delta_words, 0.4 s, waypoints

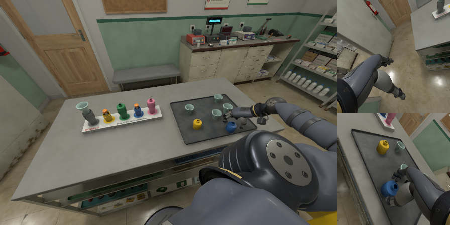R 366 530 437, 0 100 0, -76 0 65, 59, tips 15 10 124, 24 86 126, 6 83 125, -10 40 66, -21 39 59. L -578 285 -183, 0 100 0, 65 0 -76, 96, tips 15 12 123, 21 -106 124, 4 -106 125, -13 -107 122, -28 -104 102. Base. Head -41 45. Camera 580, 0 70 71, 100 0 0

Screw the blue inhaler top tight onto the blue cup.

R down 9 near 1 tipaway 0 close 13t500507500i500493500m500492500r500500500l500500500 L right 0 B500500500
